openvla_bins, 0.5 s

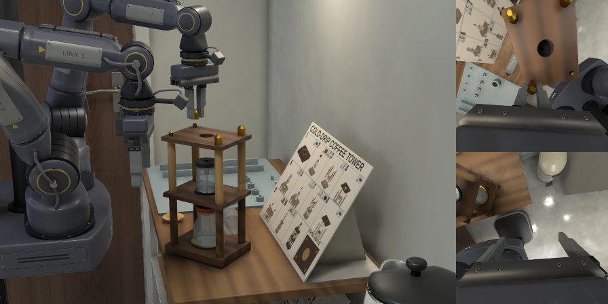R -175 38 1352, 1 96 29, -1 29 -96, 110. L -79 -95 1642, 0 96 29, -81 17 -56, 18. Base. Camera 712, -1 -96 -28

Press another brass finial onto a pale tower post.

128 128 128 128 128 128 255 128 131 130 128 128 128 20 128 128 128
